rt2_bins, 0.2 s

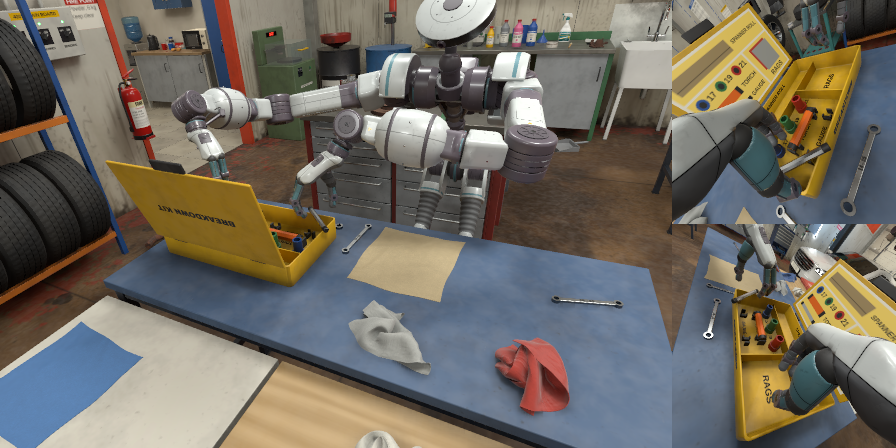R 695 -596 160, -1 0 -100, 59 81 0, 36, tips 22 30 153, 30 86 155, 6 87 155. L 687 -247 126, 0 0 -100, -76 65 0, 75, tips 22 -8 154, 30 -104 155, 6 -103 155. Base. Camera 1564 294 668, -76 -41 -51, -44 89 -7

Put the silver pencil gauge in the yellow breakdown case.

0 128 128 128 128 128 128 178 128 128 128 128 128 128 128 128 128 128 128 127 128 128 127 133 128 123 128 128 134 128 128 134 128 128 128 128
